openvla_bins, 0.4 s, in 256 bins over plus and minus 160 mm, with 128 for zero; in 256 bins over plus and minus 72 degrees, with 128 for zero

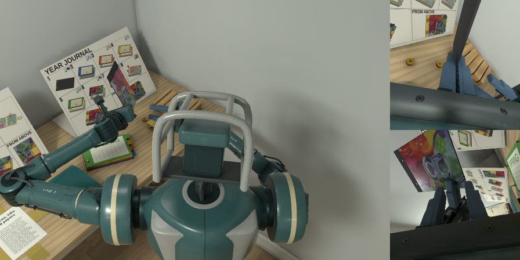R -155 -65 1433, -98 -18 3, -14 86 48, 30. L -246 -82 1408, 15 -40 90, 93 -26 -27, 2. Base. Camera 1071, 0 -73 -68

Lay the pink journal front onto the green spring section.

142 104 131 117 126 138 69 131 115 124 123 138 91 0 128 128 128
